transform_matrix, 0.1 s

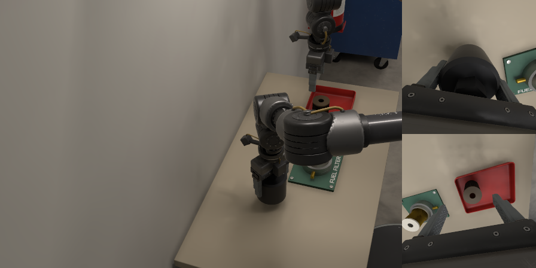R 380 -205 180, 0 0 -100, -30 -95 0, 90. L 518 157 75, 0 0 -100, -74 -68 0, 86. Camera 493 1133 1187, 16 -72 -68, -99 -12 -10
right matrix: 0.953 -0.302 0.000 0.380 -0.302 -0.953 -0.001 -0.205 0.001 0.000 -1.000 0.180; gripper: 0.090
left matrix: 0.678 -0.735 0.002 0.518 -0.735 -0.678 -0.003 0.157 0.004 0.001 -1.000 0.075; gripper: 0.086

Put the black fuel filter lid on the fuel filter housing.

right matrix: 0.953 -0.304 0.001 0.379 -0.304 -0.953 0.001 -0.205 0.001 -0.001 -1.000 0.180
left matrix: 0.677 -0.736 0.000 0.501 -0.736 -0.677 -0.002 0.139 0.001 0.001 -1.000 0.113; gripper: 0.076
